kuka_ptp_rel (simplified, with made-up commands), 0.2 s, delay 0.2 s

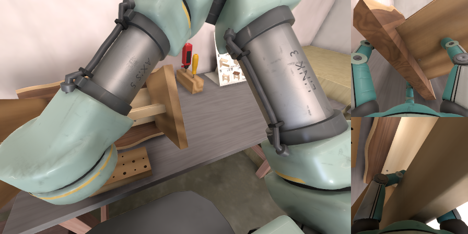R joints 133 0 -101 132 -150 115 -85, 434 41 1053, 87 1 -48, 48 0 87, 0, tips 0 -13 146, 5 -3 144, -3 -3 145. L joints 85 55 -96 68 -23 91 173, 554 226 991, 0 -100 0, -85 0 52, 135, tips 0 76 146, 66 -38 147, -66 -38 147. Torso joints 245. Base. Head -22 41. Camera 107 -29 1289, 70 -29 -65, -38 -93 0

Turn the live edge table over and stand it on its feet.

R: PTP_REL {A1 0.02, A2 0.08, A3 0.05, A4 -0.01, A5 0.05, A6 -0.03, A7 -0.08}
R: GRIP(50.4)
L: PTP_REL {A1 0.06, A2 0.14, A3 0.14, A4 0.18, A5 -0.08, A6 -0.07, A7 0.23}
L: GRIP(135.1)
